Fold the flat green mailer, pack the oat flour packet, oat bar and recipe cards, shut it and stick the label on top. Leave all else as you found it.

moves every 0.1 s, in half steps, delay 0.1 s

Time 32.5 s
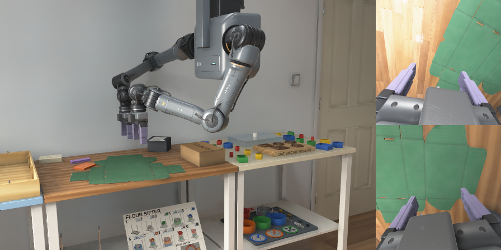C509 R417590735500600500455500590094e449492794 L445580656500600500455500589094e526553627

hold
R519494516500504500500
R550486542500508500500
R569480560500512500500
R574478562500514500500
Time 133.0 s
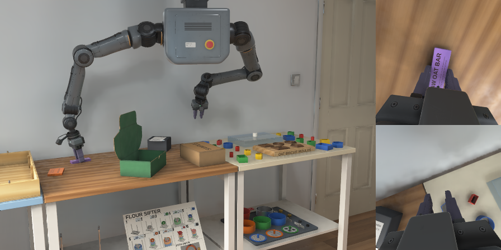C509 R512580839489583555597497524030e597509823 L352624742517598512560500420033e368484723

hold
L498454498
L500412500
L506402506
L529416516
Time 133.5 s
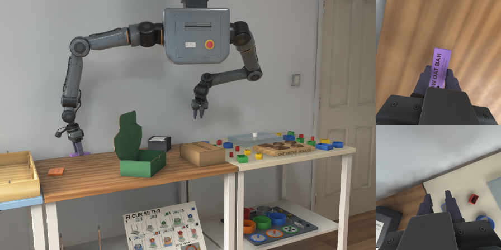C509 R512580839489583555597497524030e597509823 L353607743516598512560500420033e363467732

Re500502500 L558442528e490432563
L582466540
L597480549
L603486551500498500500
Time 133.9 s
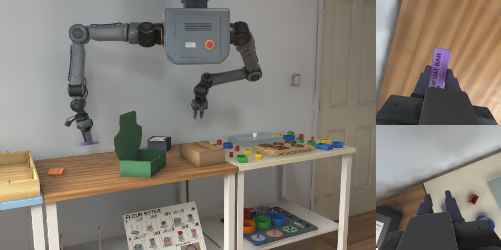C509 R512580839489583555597497524030e597509823 L371599752517598512560500420033e362455742

L603488553500488500500
L605490553500476500500
L605490553500462498500
L605488553500452498500
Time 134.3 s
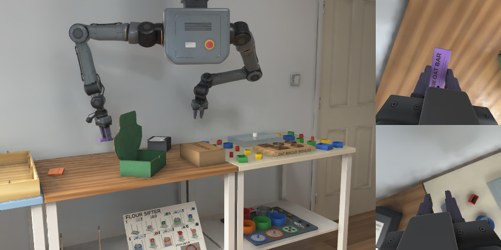C509 R512580839489583555597497524030e597509823 L394597763514598516577500436033e362456741

L603488553500446500500
L603488553500444500500
L605490549500444500500
L603490541500446500500
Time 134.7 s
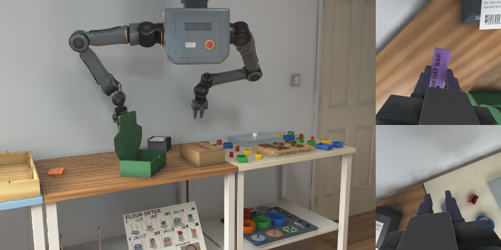C509 R512580839489583555597497524030e597509823 L417594775506598520596500474033e363471732

L607492521502446500500e544616437
L604496503502446500500e555614434
L585500484500456500500
L560500478500468500500
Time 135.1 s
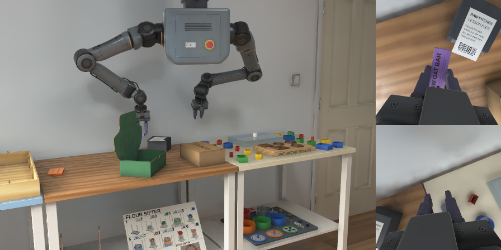C509 R513580839489583555597497524030e597510823 L437594775499598521600500507033e374494718

L548500473500472500500
L546500471500472500500
L538500464500474500500
L527500462500474500500
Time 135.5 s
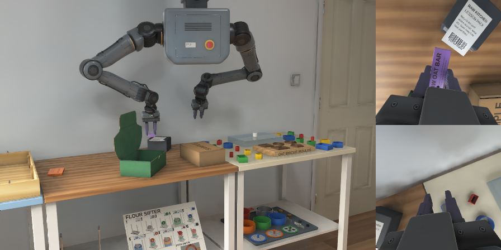C509 R513580839489583555597497524030e597510823 L447594767494598520595499530033e382503713

L523500459500474500500e550546479
L523500459502474500500e567548464
L520504439502466502500e569538451
L510508412500454502500
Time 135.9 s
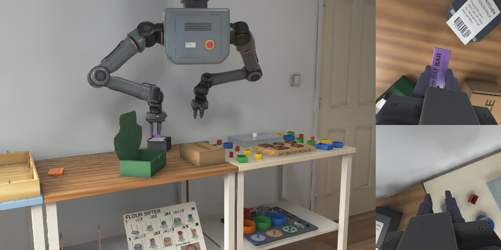C509 R513580839489583555597497524030e597509823 L452594758491598519588499548033e394512705

L497512394500446502500
L483514389500444502500
L475514388500444502500
L473514388500444502500e488460473
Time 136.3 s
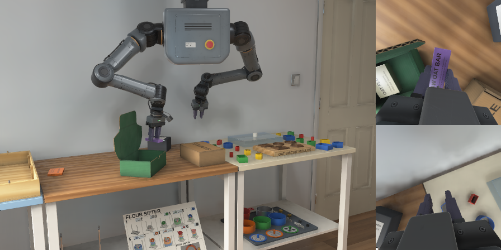C509 R512580839489583555597497524030e597509823 L450596733484598513560500580033e397506694

L475514388500444500500
L475516388500446500500
L482510417500460500500
L492504463500482500500
